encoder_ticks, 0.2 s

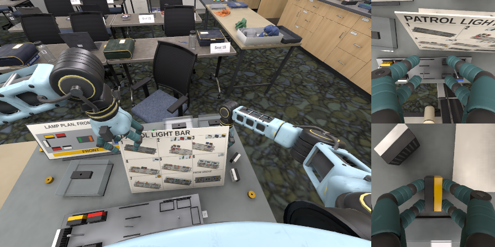R joints 49 41 -69 75 71 -87 -57, 448 -258 882, -26 1 -96, 4 100 0, 22, tips 19 -19 130, 19 20 131, -19 19 130, -19 -19 130. L joints 95 48 -80 128 -79 99 -11, 350 131 1181, 0 0 -100, -3 -100 0, 39, tips 19 27 131, 19 -28 131, -19 -28 131, -19 27 131. Torso joints 841. Base. Camera 128 -11 1534, 60 -9 -79, -15 -99 0
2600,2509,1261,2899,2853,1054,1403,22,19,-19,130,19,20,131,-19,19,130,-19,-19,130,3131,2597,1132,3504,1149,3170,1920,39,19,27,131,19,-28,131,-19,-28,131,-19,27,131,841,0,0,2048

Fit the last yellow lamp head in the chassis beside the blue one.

2599,2507,1261,2897,2852,1056,1403,5,19,-6,126,19,1,124,-19,3,124,-19,-3,124,3131,2597,1132,3502,1149,3170,1920,39,19,27,131,19,-28,131,-19,-28,131,-19,28,131,841,0,0,2048
